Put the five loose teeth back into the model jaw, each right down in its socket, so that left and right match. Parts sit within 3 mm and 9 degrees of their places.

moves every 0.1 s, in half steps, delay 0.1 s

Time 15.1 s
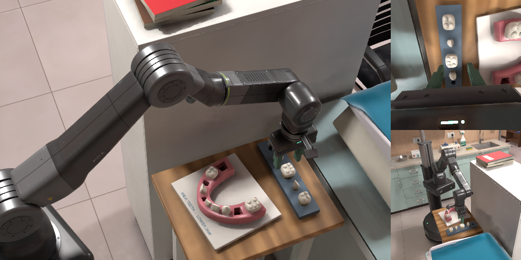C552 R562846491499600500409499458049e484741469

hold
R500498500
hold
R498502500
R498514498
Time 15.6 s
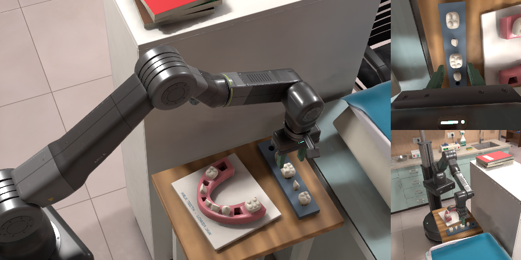C552 R564847492500600500408500460049e485744471

R498530498500502500500
R498540498
R498540500
R498532500
R498522500
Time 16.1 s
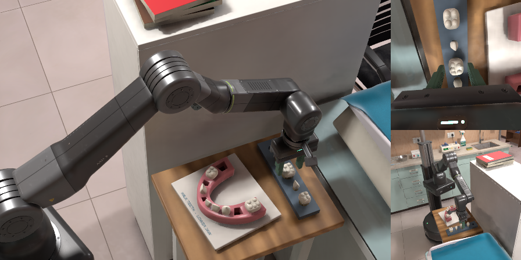C552 R564857492500600500408499461049e488748472

R498510500
hold
R498498498
R498498498500500500460
R498498500500500500460
R498498500500500498460
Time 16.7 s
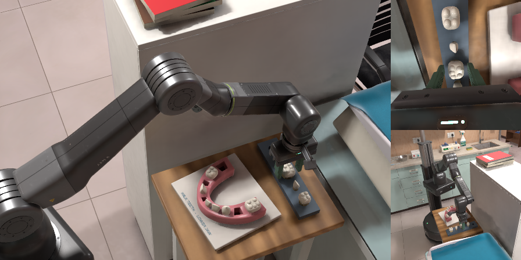C552 R564859492500600500408500461049e489750472

R498498500502500498460
R498498500502500500490
R498498498500500500490
R498498500500500500490
R498498500500500500490
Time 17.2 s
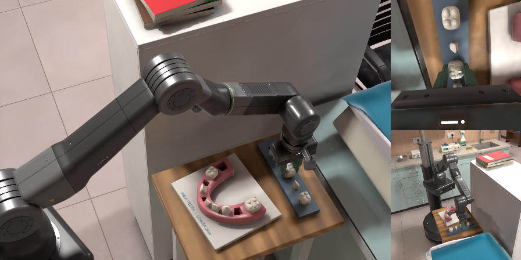C552 R564859492500600500408500461030e488749472

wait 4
R498484500
R498468500
R498446498
R496432499500498500500
R484430501500484500500
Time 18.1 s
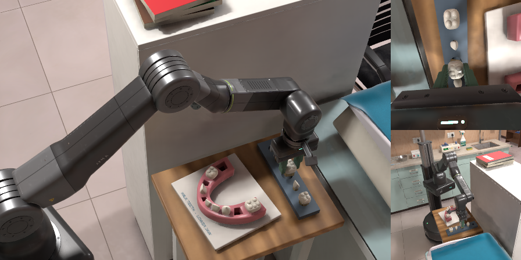C552 R564853492500600500408500461030e487746471

R470436501500468500500
R453454500498450500500
R441472500498434500500
R433484501500424500500
R431490502500418500500
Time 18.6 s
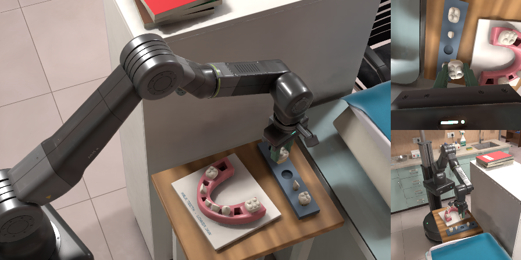C552 R557839492500600500423500436030e478733469

R427494502500416500500
R427496502500416500500
R427498500500414500500
R429502500498416500500
R433504501498422500500
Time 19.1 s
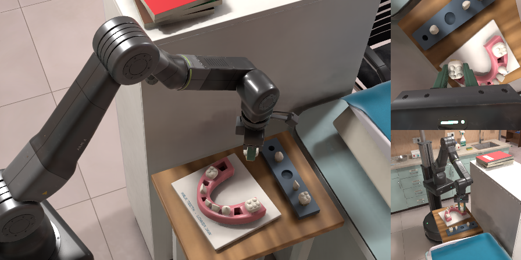C552 R536838492501600500499501400030e466722468

R437506501500428502500
R449506501500442502500
R464508500500458500500
R480504499500476500500
hold
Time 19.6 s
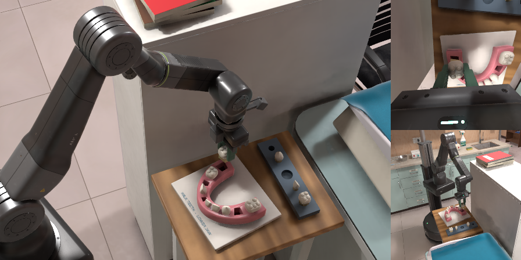C552 R521840493500600500556500417030e459716469

hold
hold
R500512498
R500524498500502500500
R500530500
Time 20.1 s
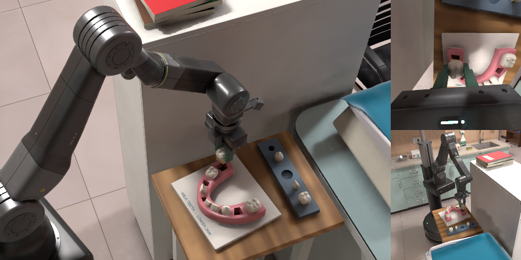C552 R521842493500600500559500419030e459717469

R500528500
R498524498
R498518498
R498512500
R498512500
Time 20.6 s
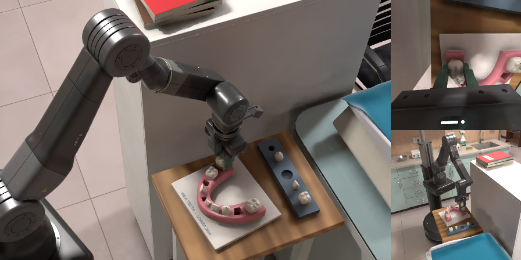C552 R521849493500600500558500419030e463720471

R500514500
R500518500
R500516500
R500514498
R500510498
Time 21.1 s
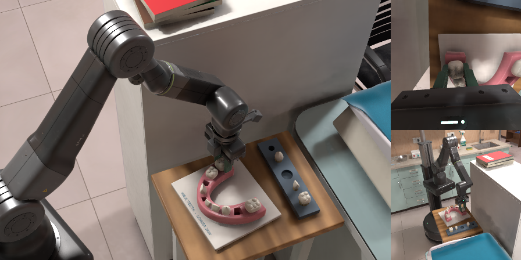C552 R521853493500600500558500419030e465723473

R500506500
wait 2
R500502498500500500511
hold
R500500498
hold
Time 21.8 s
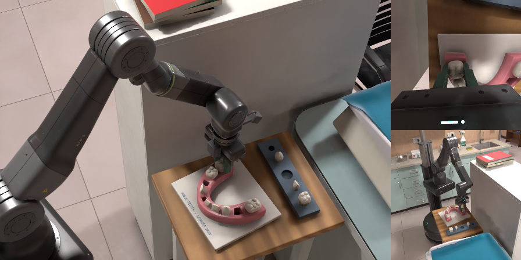C552 R521854493500600500559500419030e465724473

hold
hold
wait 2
R498486500
R498470500
R498452500
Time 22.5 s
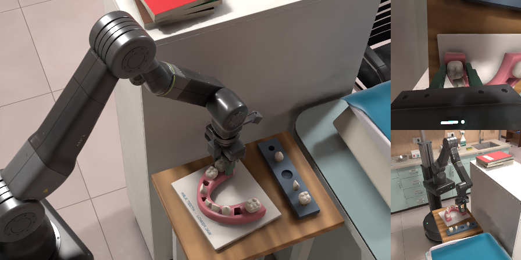C552 R521853493500600500558500419041e465723473

R502444500500498500496
R513456502500486500500
R528474507500470500500
R545488513500452500500
R560492516500440500500
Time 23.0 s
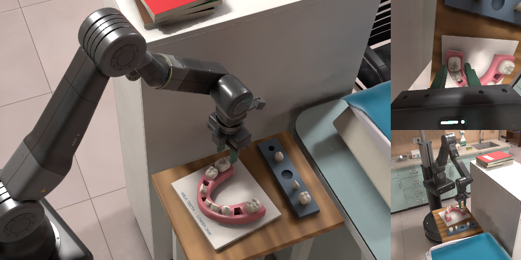C552 R524842494500600500567500426037e462719470

R568494519500432498500
R572498520500426498500
R572502520500424500500
R574508520500424500500
R570514520500428500500
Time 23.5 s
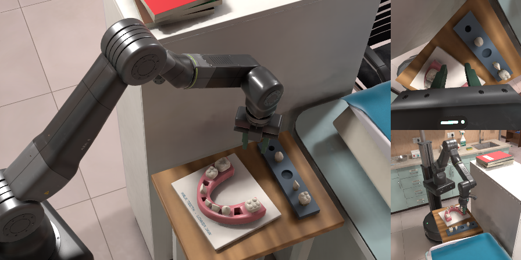C552 R541842498500600500597500475037e472729473

R562518518500434498500
R549520514502448498500
R536518510502462500500
R519512505500480500500
R504504501500494498500
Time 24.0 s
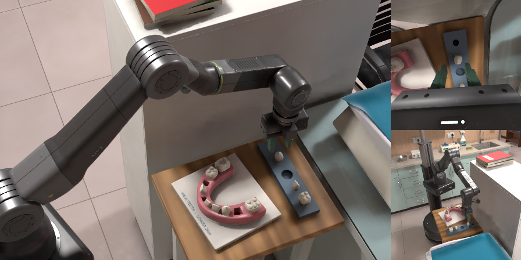C552 R558847503499600500593501536037e482743476

hold
hold
R498516500
R496532503500498500500
R496542503
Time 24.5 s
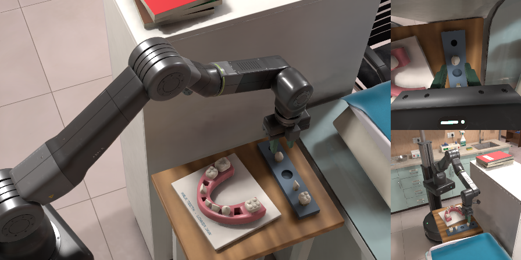C552 R559848504500600500592500538037e483744477

R498538500
R498532500
R498522500
R498510500
hold
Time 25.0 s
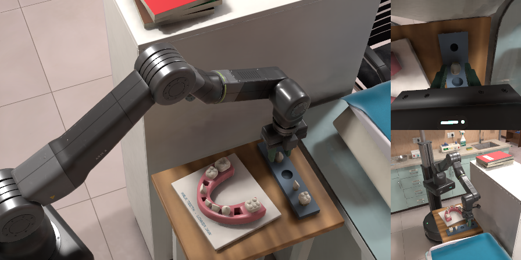C552 R559859504500600500592500539037e485750478

hold
R498498498500500500463
hold
hold
hold
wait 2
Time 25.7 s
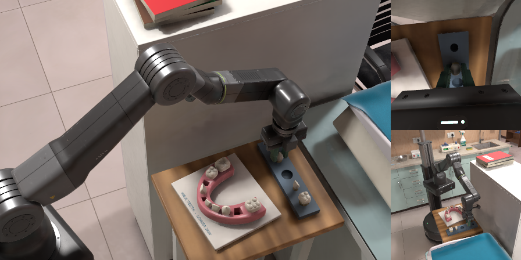C552 R559859504500600500592500539020e485750478

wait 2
R498484500
R498468500
R498446500
R496432499500502500500
R482430491500508500500
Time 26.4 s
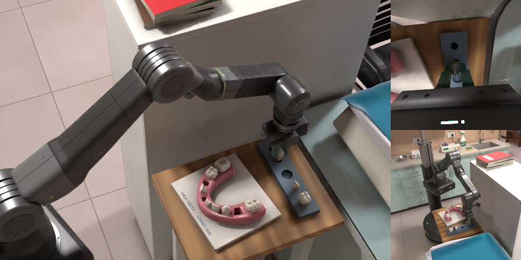C552 R559853504500600500592500539020e483746477

R467436483500514500500
R449454474500522500500
R436472468500530500500
R425486464500534500500
R418490461500536500500
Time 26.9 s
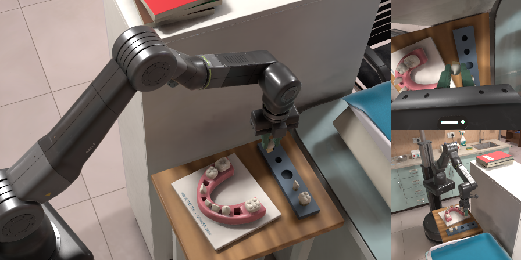C552 R549839499500600500597500523020e474731472

R418494461500538502500
R418496461500538502500
R418500459500538500500
R418502459498538500500
R423504463498536502500
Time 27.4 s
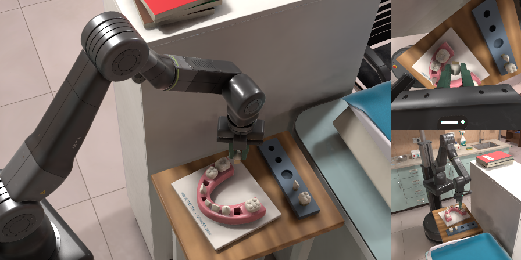C552 R527838488501600501599499487020e461717466

R429506468500532502500
R445508473500526500500
R460508479500518500500
R478504488500510500500
R491500495
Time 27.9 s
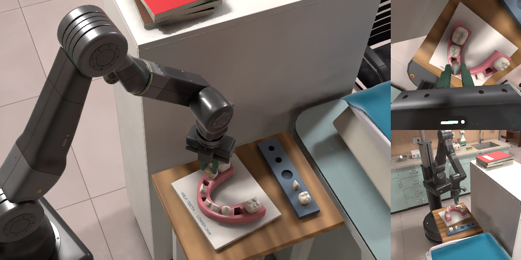C552 R511840480500600500593500462020e454710462

hold
hold
R498512500
R498524500
R498530500
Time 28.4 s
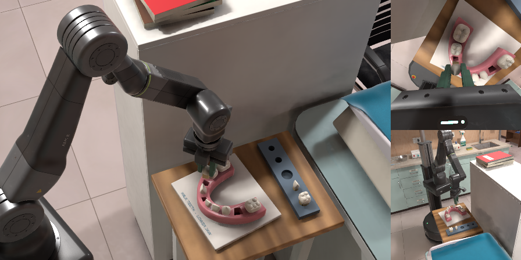C552 R510842480500600500592500460020e454710462

R498528500
R498524500
R498516498
R498512498
R498514498
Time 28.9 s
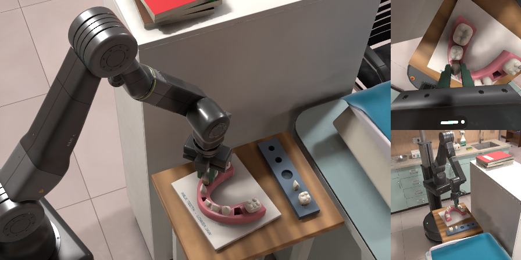C552 R510849480500600500592500460020e458714465

R498516500
R498516500
R500514500
R500514500
R500510500
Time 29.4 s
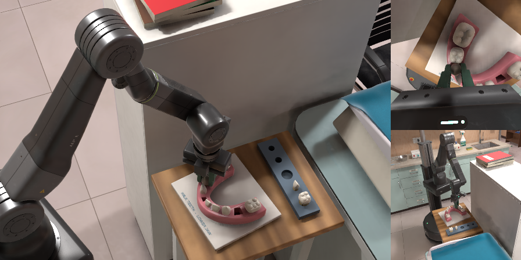C552 R510853480500600500592500460020e460716467

R498506500
hold
hold
R498500500500500500510
hold
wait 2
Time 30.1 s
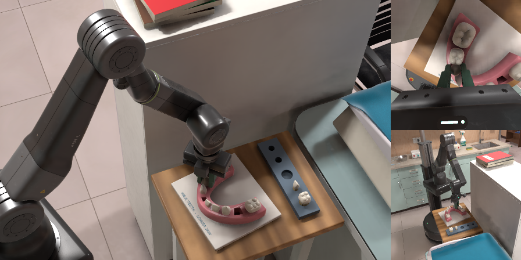C552 R510854480500600500592500460021e461717467

hold
hold
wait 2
R498484498
R498468498
R498454498
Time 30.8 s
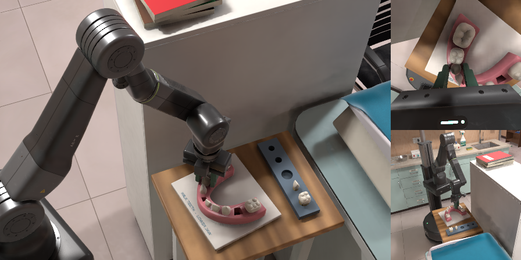C552 R510852480500600500592500460030e461717467

R502448500500500500513
R520456497500494500500
R539472493500484500500
R563486491500476500500
R579494488500470500500
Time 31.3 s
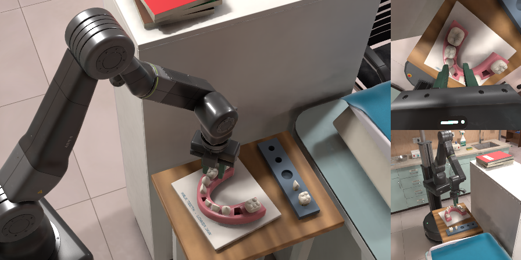C552 R516842479500600500595500467040e457712463

R591496486500466500500
R599496485500462500500
R601498485500462500500
R601500485500462498500
R601502485500462498500
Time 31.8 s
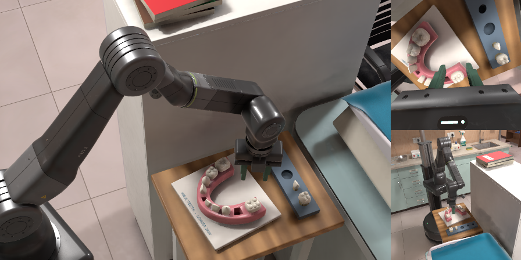C552 R542842475499600500600501500043e471722461

R599506485500462498500
R595514486500464500500
R585518487500466500500
R567520490502474498500
R548520494502482498500
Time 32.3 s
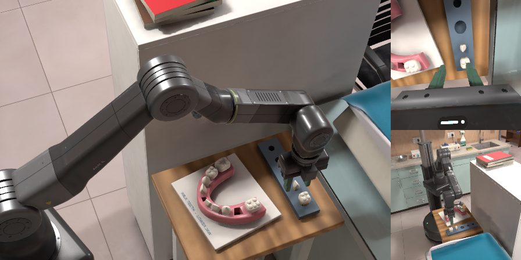C552 R566845472499600500595501532043e487739460

R524512496500490498500
hold
R498496500
hold
R498502500
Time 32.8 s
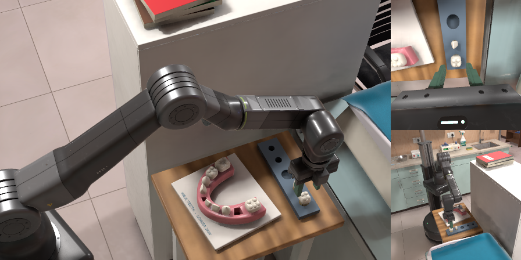C552 R573847471500600500592500540043e491746460

R498516500
R498530500500502500500
R498538502
R498540500
R496532501
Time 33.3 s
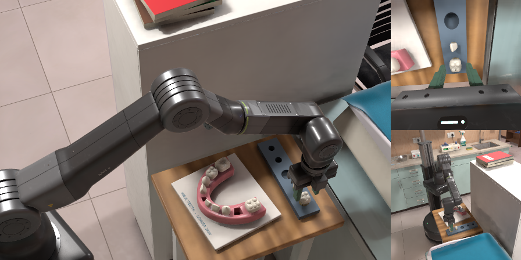C552 R573855471500600500592500539043e493749460

R496522501
R498510500
hold
hold
R498496500500500498460
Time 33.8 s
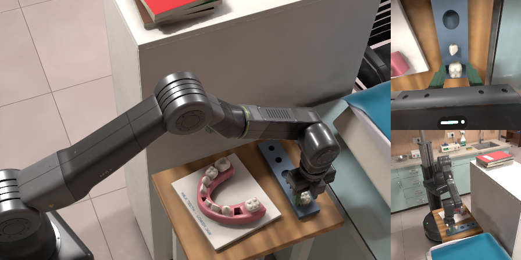C552 R573859471500600500592500539043e494752461

R496498501500500500460
R496498501500500500460
hold
R498496500500500500461
hold
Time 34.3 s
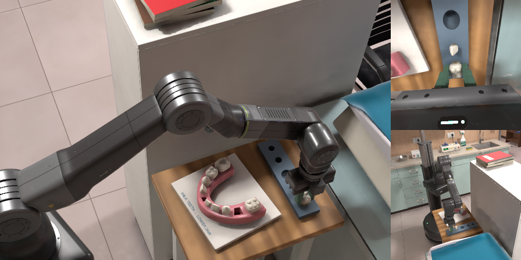C552 R573859471500600500592500539025e494751461

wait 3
R498498500
hold
hold
R498484500
R498468500
R498446498
R494434499500502500500
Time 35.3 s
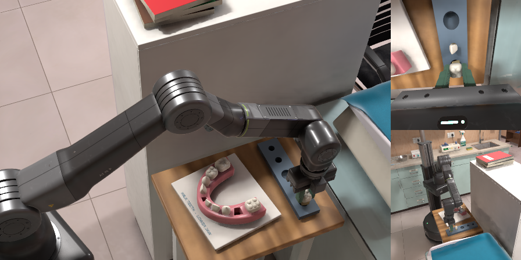C552 R573857471500600500592500539024e493750461

R483430497500516500500
R470436493500534500500
R455452487500552500500
R443472486500564500500
R434486483500574500500
